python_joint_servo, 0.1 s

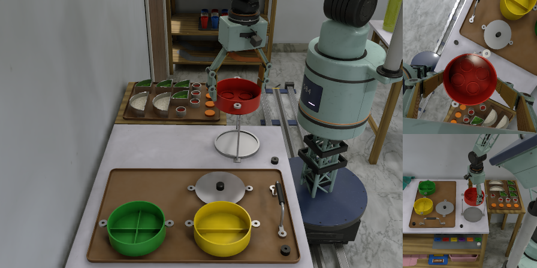R joints -17 23 132 -1 23 -68, 552 153 209, 3 0 -100, 100 -7 3, 148. Torso joints 149. Base. Camera 1088 1148 867, -31 -75 -59, -92 38 0
arm.servo_j([-0.290, 0.407, 2.305, -0.024, 0.406, -1.193])
arm.gripper.move(0.148)
torso.move(0.149)
base.move(0.000, 0.000, 0.000)

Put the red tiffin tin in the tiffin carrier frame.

arm.servo_j([-0.295, 0.434, 2.316, -0.001, 0.386, -1.207])
arm.gripper.move(0.138)
